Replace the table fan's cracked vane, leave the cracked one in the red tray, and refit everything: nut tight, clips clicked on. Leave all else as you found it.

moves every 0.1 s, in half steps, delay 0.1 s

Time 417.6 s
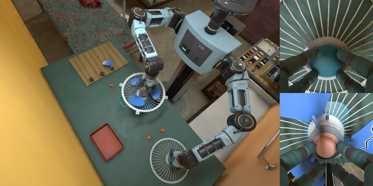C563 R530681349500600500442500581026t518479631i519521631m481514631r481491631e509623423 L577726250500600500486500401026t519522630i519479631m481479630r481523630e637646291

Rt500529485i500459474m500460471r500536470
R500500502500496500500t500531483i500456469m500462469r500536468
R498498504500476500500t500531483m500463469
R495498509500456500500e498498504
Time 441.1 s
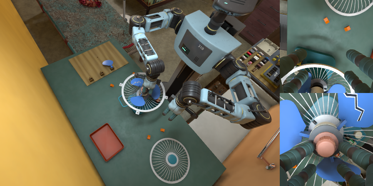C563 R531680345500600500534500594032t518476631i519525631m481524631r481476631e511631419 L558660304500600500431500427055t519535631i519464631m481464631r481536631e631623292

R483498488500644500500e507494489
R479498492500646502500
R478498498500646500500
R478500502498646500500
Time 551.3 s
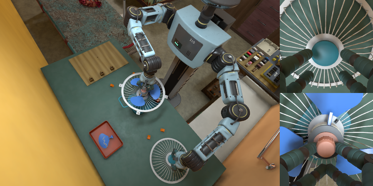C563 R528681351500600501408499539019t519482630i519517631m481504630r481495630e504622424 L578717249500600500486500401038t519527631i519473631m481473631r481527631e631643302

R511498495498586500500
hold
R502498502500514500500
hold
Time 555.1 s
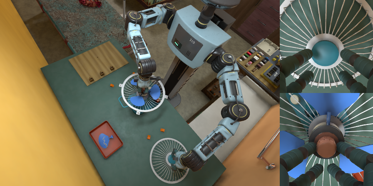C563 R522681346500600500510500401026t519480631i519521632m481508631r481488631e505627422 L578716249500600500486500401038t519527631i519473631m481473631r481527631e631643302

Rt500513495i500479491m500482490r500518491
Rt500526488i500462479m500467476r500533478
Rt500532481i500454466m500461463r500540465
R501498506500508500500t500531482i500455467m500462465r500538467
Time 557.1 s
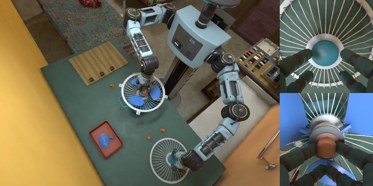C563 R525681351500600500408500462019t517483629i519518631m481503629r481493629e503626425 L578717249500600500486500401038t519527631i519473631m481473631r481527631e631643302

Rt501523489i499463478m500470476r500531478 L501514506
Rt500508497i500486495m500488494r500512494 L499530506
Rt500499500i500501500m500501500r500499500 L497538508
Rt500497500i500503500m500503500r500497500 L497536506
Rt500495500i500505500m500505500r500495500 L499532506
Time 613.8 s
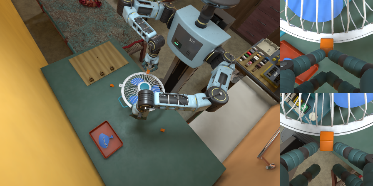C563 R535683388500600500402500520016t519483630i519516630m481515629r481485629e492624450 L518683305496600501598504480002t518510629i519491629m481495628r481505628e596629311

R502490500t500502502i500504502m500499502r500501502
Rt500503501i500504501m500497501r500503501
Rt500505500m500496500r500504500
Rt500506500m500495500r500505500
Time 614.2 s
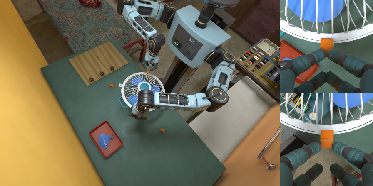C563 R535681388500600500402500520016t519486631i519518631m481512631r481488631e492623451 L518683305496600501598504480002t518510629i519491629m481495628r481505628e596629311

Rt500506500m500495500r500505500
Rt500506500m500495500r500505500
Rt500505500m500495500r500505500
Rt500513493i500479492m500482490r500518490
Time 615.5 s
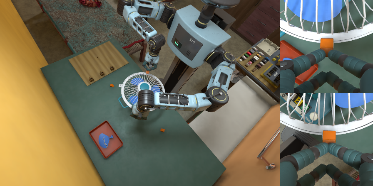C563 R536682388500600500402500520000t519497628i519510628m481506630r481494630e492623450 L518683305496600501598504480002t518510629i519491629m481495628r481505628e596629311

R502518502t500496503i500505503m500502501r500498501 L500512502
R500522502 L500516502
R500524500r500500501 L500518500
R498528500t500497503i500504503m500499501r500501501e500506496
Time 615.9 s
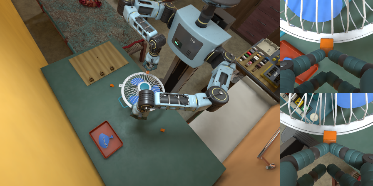C563 R536683388499600499402500520000t519497628i519511628m481508630r481492630e492623450 L518683305495600501598505480002t518509628i519491629m481495628r481505628e596629311

R498528500i500503503m500498501r500502501 L498520500
Rt500495503i500507503m500502500r500498500 L498520500
Rt500505498i500488496m500484491r500517491
Rt500516490i500472484m500468476r500533476
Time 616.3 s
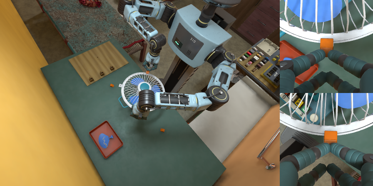C563 R536683388499600498402499520000t519499628i519512628m481508631r481492631e492623450 L518683305495600501598505480002t518509628i519491629m481495628r481505628e596629311

Rt500524482i500461471m500459463r500541463
Rt500523483i500463473m500460465
R496528500t500522484
R496530500i500464474
hold
R496528500r500539465
R496518500 L498514500
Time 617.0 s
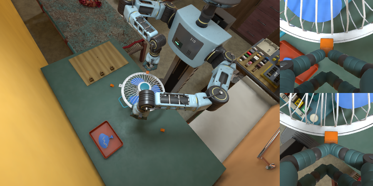C563 R536683388498600498402499520000t519500626i519509626m481505629r481496629e492623450 L518683305495600501598505480002t518509628i519491629m481495628r481505628e596629311

R496508500 L498508500
R496496500 L498504500
R498490500 L498502500
R500488502 L498500502
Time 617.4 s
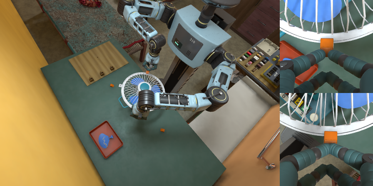C563 R536683388499600499402500520000t519500627i519509627m481505629r481496629e492623450 L518683305496600501598504480002t518510629i519491629m481495628r481505628e596629311

hold
R502496502
hold
hold
Rm500462466r500538465
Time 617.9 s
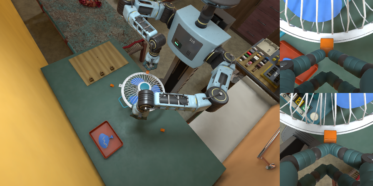C563 R536681388500600500402500520000t519500627i519509627m481505629r481496629e492622450 L518683305496600501598504480002t518510629i519491629m481495628r481505628e596629311

Rt500513491i500473484m500471479r500529478
Rt500493501i500495498m500496496r500504495
Rt500478504i500513503m500517502r500483501
Rt500478504i500517504m500519502r500480502
Rt500484503i500516504
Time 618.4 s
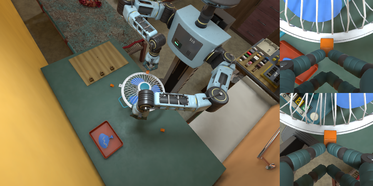C563 R536681388500600500402500520009t519487630i519512628m481511629r481489629e492622450 L518683305496600500598504480002t518510629i519491629m481495628r481505628e596629311

Rt500494501i500508502m500509501r500491501
Rt500499500
Rm500501500
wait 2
Rt500501500i500499500m500499500r500501500
hold
R494500503500504500500
R490500503500506500500
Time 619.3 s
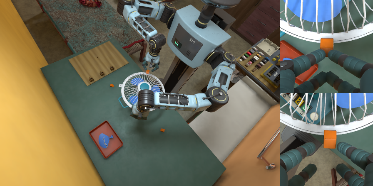C563 R536681388500600500402500520029t519477631i519523631m481523631r481477631e492622450 L518683305496600501598504480002t518510629i519491629m481495628r481505628e596629311

R492502503500506500500
R496506502
R500512502
R500518502
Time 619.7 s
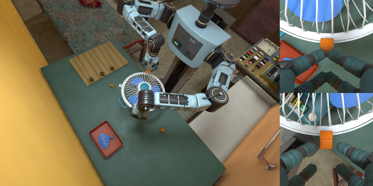C563 R535682388500600500403500523029t519478631i519522631m481523631r481477631e492623451 L518683305496600501598504480002t518510629i519491629m481495628r481505628e596629311

R500520502
R500518502
R500512500
hold
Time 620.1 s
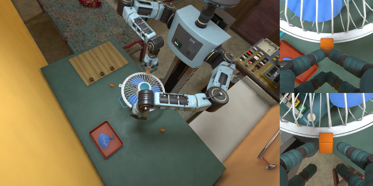C563 R535685388500600500403500523029t519478631i519522631m481523631r481477631e492624451 L518683305496600501598504480002t518510629i519491629m481495628r481505628e596629311

hold
Rt500505500i500495500m500495500r500504500
hold
Rt500505500i500495500m500495500r500504500
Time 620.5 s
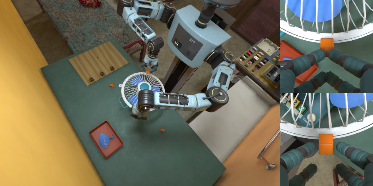C563 R535686388500600500403500523024t518480631i519520631m481521631r481479631e492624450 L518683305496600501598504480002t518510629i519491629m481495628r481505628e596629311

Rt500505500i500495500m500495500r500504500
Rt500505500i500495500m500495500r500504500
Rt500501500i500495500m500495500r500504500
R500500502t500500499i500500499m500495500r500504500
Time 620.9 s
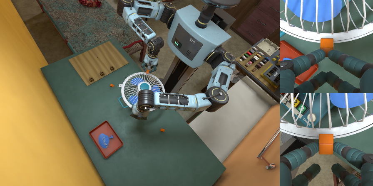C563 R535686388500600500403500523016t518484632i519516632m481515631r481483631e492624450 L518683305496600501598504480002t518510629i519491629m481495628r481505628e596629311

Ri500500499m500495500r500504500
Rm500495500r500504500
Rm500495500r500504500
Rm500495500r500504500
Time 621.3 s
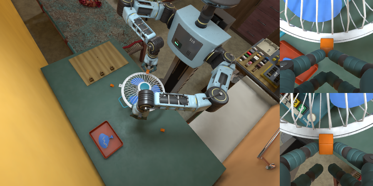C563 R535686388500600500403500523018t519483631i519517631m481509631r481488631e492624450 L518683305496600501598504480002t518510629i519491629m481495628r481505628e596629311

Rt500500501m500495500r500504500
Rt500501500i500499500m500499500r500501500
Rt500513495i500480492m500483490r500517491
Rt500525487i500464478m500468475r500533477
Rt500531481i500456466m500460463r500540465
Rm500462464
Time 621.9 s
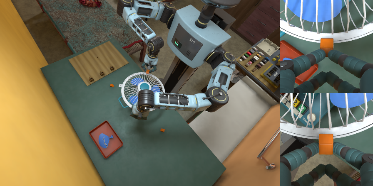C563 R535686388500600500403500523012t519485630i519514630m481503629r481493629e492624450 L518683305496600501598504480002t518510629i519491629m481495628r481505628e596629311

Rr500539466
Ri500457466
Rm500462465
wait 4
R500496502
hold
hold
R498494504
hold
hold
R500494502
hold
hold
Rt500523488i500465477m500469476r500532477 Lt500474483i500539468m500534471
Rt500508497i500486495m500488494r500512494 Lt500480489i500531478m500526481r500474480
Rt500499500i500501500m500501500r500499500 Lt500494498i500511494m500507496r500493496
Rt500497500i500503500m500503500r500497500 Lt500505502i500495501m500491503r500509503
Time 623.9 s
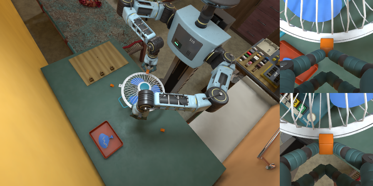C563 R534686388500600501403500523013t519485630i519514631m481503629r481493629e492624450 L518683305496600501598504480002t519510629i519491629m481495628r481505628e597629311

Rt500496500i500505500m500505500r500495500 Lt500507502i500492502m500489503r500511503
Rt500491500i500509499m500516500r500488500 Lt500508503i500491503
Rt500491500i500506500m500516501r500488501 Lt500508503i500494502
R502500502t500496500r500490501 Lt500508503i500498501
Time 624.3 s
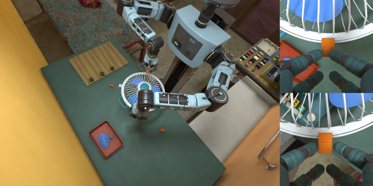C563 R534685388500600500403500523023t519480630i519519631m481509630r481488630e492624451 L518683305496600500598504480010t519512629i519486631m481487630r481513631e596629311

Rt500501501m500507501 Lt500508503
Lt500509503
R502496500 L504502500t500509503
R502486500t500501500r500499500 L502490500
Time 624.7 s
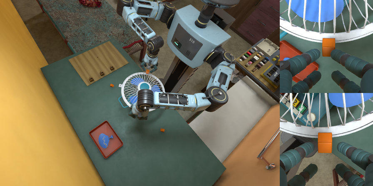C563 R534685388500600500403500523031t519476631i519523631m481522631r481478631e492624451 L518683306496600500598504480016t519516631i519483632m481484631r481516631e596629311

R500472502 L502472502t500498499i500502499r500499500
R496462502500498500500 L508460501500498500500t500490497i500509497m500507498r500492498
R484460502500494500500 L520460500500492500500t500495498i500502499m500501500r500499500
R453470497500480500500 L549470493500480500500t500491497i500511496m500510497r500490496
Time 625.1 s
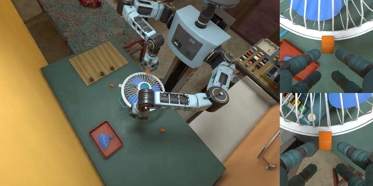C563 R534681388500600500403500523030t519477631i519523631m481522631r481477631e492623451 L518679305496600500598504480016t519518632i519486631m481485631r481514631e597628311

R421482493500466500500 L579482483502464500500t500499500i500498501m500498501r500502501
R394492491500456500500e494508537 L604492477502452498500t500500501m500498501
R382496491500452502500 L618498475502446498500
R376498491500450502500 L624500474502444498500i500497501
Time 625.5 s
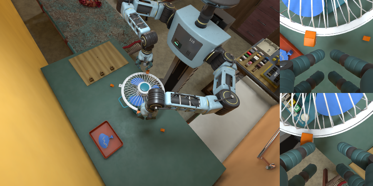C563 R522677386501600500400501506030t519477631i519523631m481522631r481477631e491623456 L529676303496600500600504498008t519513630i519489630m481488630r481511630e608627306

R374498490500448502500 L624504474504442498500
R374498490500448502500 L620518475504438496500e610510490
R374500490498448502500 L614536477504434496500e600516497
R374510490498444502500 L601562481504430496500e589522502
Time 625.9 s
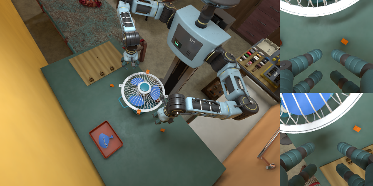C563 R500677384501600501403501475030t519477631i519523631m481523631r481477631e490625460 L551677298496600500594504533011t519514631i519486631m481486631r481514631e629628302

R378524491498440502500 L585582483502428496500
R392550492500438502500 L563602487502432496500
R409576494500436502500 L543612491502436498500
R433600495498438504500e500536480 L530618497502442498500
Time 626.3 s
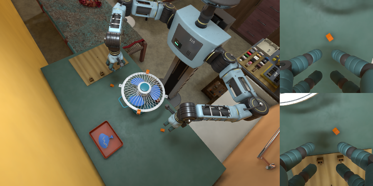C563 R479681382501600500417501444030t519477631i519523631m481523631r481477631e490629457 L566690295498600500572501569011t519514631i519486631m481486631r481514631e643633303

R454614499498440504500 L524620497500444498500
R470622499498444502500 L522616500500446498500e498526500
R480624500498446502500 L522606500500450500500e492520499
R484622500498450502500 L518586500500460500500
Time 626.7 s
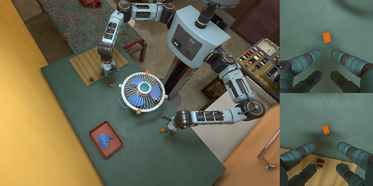C563 R469699380501600500443501418030t519477631i519523631m481523631r481477631e490636454 L571711294500600500544500590011t519514631i519486631m481486631r481514631e645638303

R486614500498454502500 L512562499498470500500
R488592501498462502500 L506534501
R492568501498472502500
R498538502500484502500
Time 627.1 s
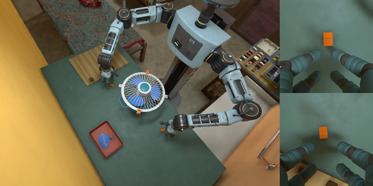C563 R466719380500600500468500405030t519477631i519523631m481523631r481477631e491645450 L573724294500600500525500597011t519514631i519486631m481486631r481514631e644641303

R500516502 L502498502
R502504502500498500500
hold
hold
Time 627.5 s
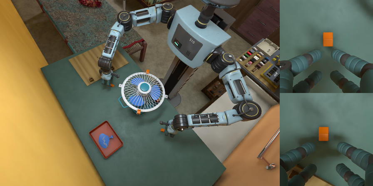C563 R465724380500600500475500403030t519477631i519523631m481523631r481477631e492647449 L573724294500600500524500597011t519514631i519486631m481486631r481514631e644641303

hold
hold
L500498502
R502500502 L498498502
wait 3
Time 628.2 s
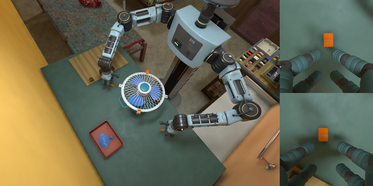C563 R465724380500600500475500403030t519477631i519523631m481523631r481477631e492647449 L573724294500600500524500597011t519514631i519486631m481486631r481514631e644641303

R501514506 L502512504
R501530510 L503524506500498500500
R499544512500502500500 L503536506
R497550510 L503538506
R499546508 L503534506
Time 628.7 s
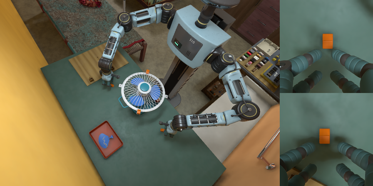C563 R465729381500600500475500403030t519477631i519523631m481523631r481477631e492650449 L573728294500600500524500597011t519514631i519486631m481486631r481514631e643642303

R499538506 L502530504
R500530504 L502524502
R502524504 L500522502
R502516504 L500514504
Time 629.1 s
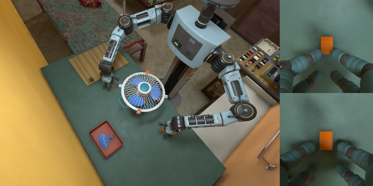C563 R465736382500600500474500403030t519477631i519523631m481523631r481477631e494653447 L573734294500600500523500597011t518514631i519486631m481486631r481514631e641644303

hold
hold
Rt500505500i500496500m500495500r500504500 Lm500504500r500495500
hold
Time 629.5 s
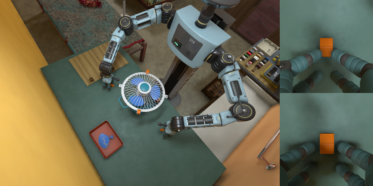C563 R465738382500600500474500403030t519477631i519523631m481523631r481477631e494654447 L573735295500600500524500597012t518514631i519486631m481486631r481514631e640645303

Rt500505500i500496500m500495500r500504500 Lm500504500r500495500
Rt500505500i500496500m500495500r500504500 Lm500505500r500495500
Rt500505500i500496500m500495500r500504500 Lr500495500
Rt500505500i500496500m500495500r500504500 Lm500505500
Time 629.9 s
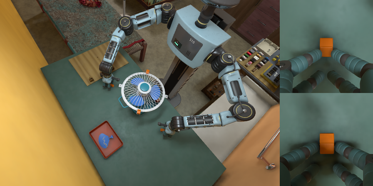C563 R465738382500600500474500403020t519483631i519519631m481517631r481481631e494655447 L573736295500600500524500597012t518514631i519486631m481491631r481508631e641645303

Rt500501500i500501500m500495500r500504500 Lt500494498i500508497m500507497r500492496
Rm500495500r500504500 Lm500507496r500492496
Rm500495500r500504500 Lt500494498i500509497m500507496r500492496
Ri500499500m500495500r500504501 Lm500508496r500492496
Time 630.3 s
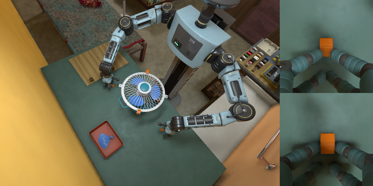C563 R465738382500600500474500403018t519485632i519519631m481512631r481486631e494654447 L573736295500600500524500597008t518512631i519488630m481493631r481505631e641645303

Rm500495500r500504501 Lt500495498i500507498m500509496r500491496
Rm500495500r500505500 Lt500496498i500507497m500510495r500490495
Rr500506500 Lt500495498i500508497m500511495r500489494
Rt500507497i500491497m500492496r500509496 Lt500494498i500510496m500513494r500487494
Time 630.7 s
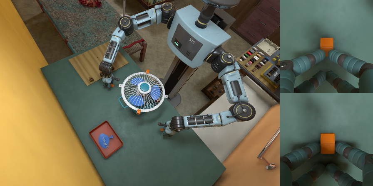C563 R465738382500600500474500403018t519485632i519519631m481506631r481490632e494654447 L573735295500600500524500597002t518510630i519491629m481493630r481505631e641644303

Rt500520490i500472486m500474483r500526483 Lt500493497i500511495m500514493r500486493
Rt500529483i500458472m500462467r500539468
Rt500530480i500455466m500459461r500541462 Lt500492496i500513494m500516492r500484491
Rt500529481m500460462r500540463 Lt500491496i500514493m500517491r500483490
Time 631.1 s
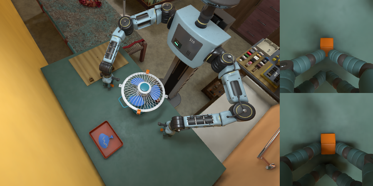C563 R465738382500600500474500403013t519488630i519517631m481504630r481494630e494654447 L573735295500600500524500597002t518510630i519491629m481494630r481505630e641644303

Rt500529482 Lt500490496i500516493m500518491r500482490
R502494500t500528483r500540464 L502496502t500489495i500517492m500519490r500481489
R502488500 L502490502t500488495i500518491m500520489r500480488
R500482502 L502484500t500488494i500519490m500521488r500479487
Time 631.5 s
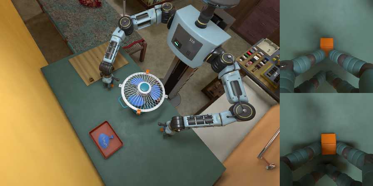C563 R465738382500600500474500403012t519489629i519517631m481503630r481494630e494654447 L573735295500600500524500597002t518510630i519491629m481494630r481505630e641644303

R500476504e496484502 L500478502t500487494i500520489m500522487r500478487
R502472504e494482501 L500472502t500486493i500521488m500523486r500477485
R502472502 L500470502i500523487m500524485r500476485
R502480502 L502478502t500485492i500524486m500525484r500475483
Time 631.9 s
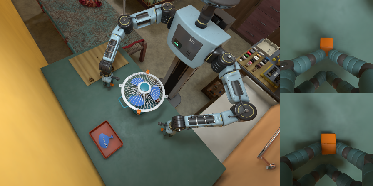C563 R465735382500600500474500403012t519489629i519517631m481503630r481494630e493652448 L573732295500600500524500597002t518509630i519491630m481494630r481504630e642643303

Lt500484491i500525485m500526483r500474482
R500496502 Lt500483491i500526484m500527482r500473481
Li500527483m500528481r500472480
Lt500482490i500528482m500529480r500471479
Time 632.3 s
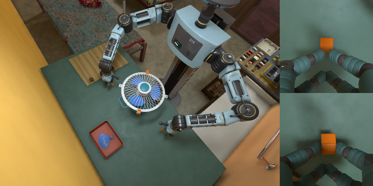C563 R465732382500600500474500403012t519489629i519517631m481503630r481494630e493651449 L574730295500600500524500597002t518509629i519491630m481494630r481504630e643643303

R502496502 L500496502
R502482502498500500500 L500482504t500481489i500530480m500531478r500469477
R504462500 L501462508
R506432495 L499432512t500479488i500531478m500532476r500468475
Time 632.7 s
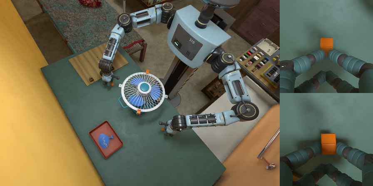C563 R465731382500600500474500403012t519489629i519517631m481503630r481494630e493650449 L574729295500600500524500597002t518509629i519491630m481494630r481504630e643643303

R507406493498498500500 L502408516500498500500t500478487i500532477m500533475r500467474
R509388491 L502390518i500533476m500534474r500466473e520470502
R509378489498498500500i500455465 L502380520t500477486i500534475m500535473r500465472e516468502
R509374489498498500500 L500374522500498498500i500535474m500535472r500464471
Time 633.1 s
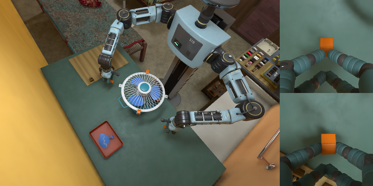C563 R466717380499600499475499403012t519489629i519517631m481503630r481494630e491644452 L573715297500600499523501597002t518509629i519491630m481495630r481504630e647639304

R509374489498496500500 L500374522t500476485i500536473m500536471r500464470
R512374485498496500500e501446492 L501374528500496498500t500475484i500536471m500537469r500463468e500486500
R516378478e504446481 L500378538e498476502
R528390459498498502500 L501392560t500474483i500538469m500538467r500462466e492470499
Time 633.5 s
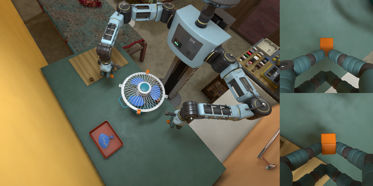C563 R467695378499600497477497403012t519489629i519517631m481503630r481494630e490635453 L573693300500600499522501598002t518509629i519491630m481495630r481504630e650634304

R540410439498496502500 L499410581500498500500m500539466r500461465
R550446422496496500500 L499438603500496498500t500473482i500539468m500539465r500461464
R555480416496496500500t500527484 L499466617t500472481i500540466m500540464r500460463
R546502427 L499488621
